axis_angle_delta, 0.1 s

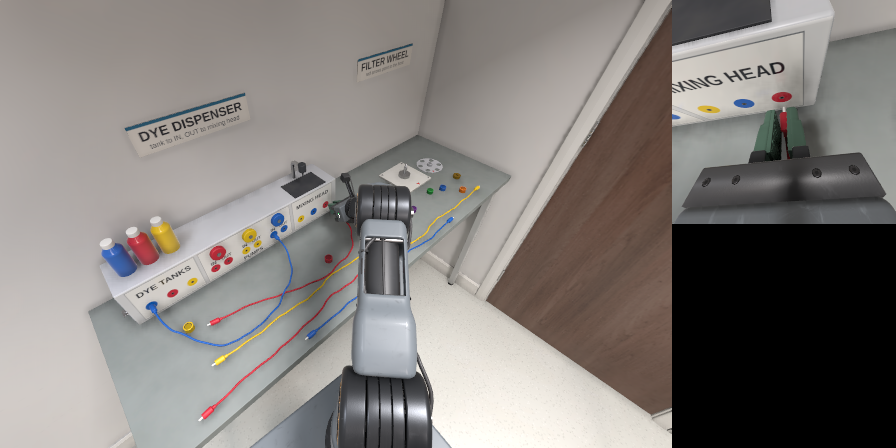R 637 -354 62, 85 7 -52, 9 -100 0, 11. Base. Camera 5 117 747, 57 -43 -70, -60 -80 0

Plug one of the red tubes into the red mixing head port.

gripper: 0.0
base: 0.0 0.0 0.0
